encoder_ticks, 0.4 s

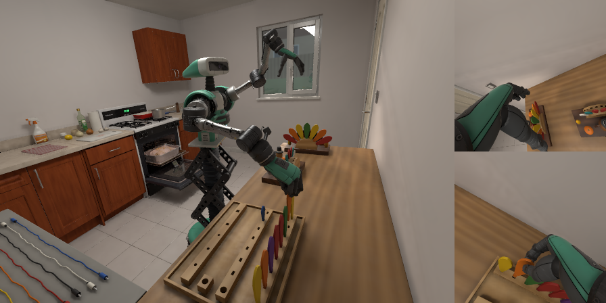R joints 95 80 -99 46 121 -55 -25, 474 -684 1044, 6 20 -98, 97 -25 0, 0, tips 17 39 125, 23 55 125, 9 53 126, -9 40 61, -21 39 55. L joints 115 3 -57 67 62 -112 54, 491 -40 1394, 0 0 -100, -100 0 0, 96, tips 15 12 123, 21 -106 124, 4 -106 125, -13 -107 122, -28 -104 102. Torso joints 333. Base. Camera 452 -1299 1402, -25 91 -33, 97 24 -8
3127,2953,923,2566,3427,1420,1765,0,17,39,125,23,55,125,9,53,126,-9,40,61,-21,39,55,3352,2079,1398,2805,2752,778,2662,96,15,12,123,21,-106,124,4,-106,125,-13,-107,122,-28,-104,102,333,0,0,2048

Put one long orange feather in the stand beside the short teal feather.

3258,2986,984,2678,3228,1308,1911,0,19,66,113,21,43,120,5,39,118,-10,40,58,-21,40,53,3352,2080,1399,2807,2752,777,2663,96,15,12,123,21,-106,124,4,-106,125,-13,-107,122,-28,-104,102,333,0,0,2048
